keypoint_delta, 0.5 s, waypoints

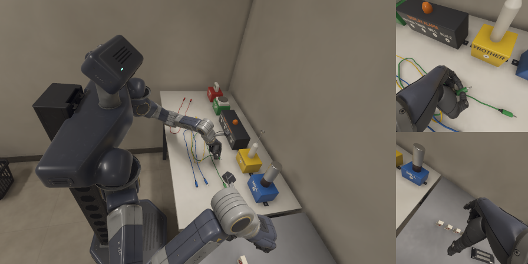R 228 568 208, 0 100 0, 99 0 11, 72, tips 15 -12 123, 16 105 124, 6 44 74, -10 40 66, -21 39 60. L 223 809 694, 21 85 -49, -44 -36 -82, 1, tips 18 -34 106, 18 -56 108, 6 -45 63, -10 -42 56, -22 -42 51. Base. Camera 872, 9 66 74, 99 -14 0

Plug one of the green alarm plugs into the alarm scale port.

R500500500504499501495499500t500500500i500500500m500500500r500500500l500500500 L491507605559487513540488507t500495497i501507496m500500500r500498499l500500500 B500500500
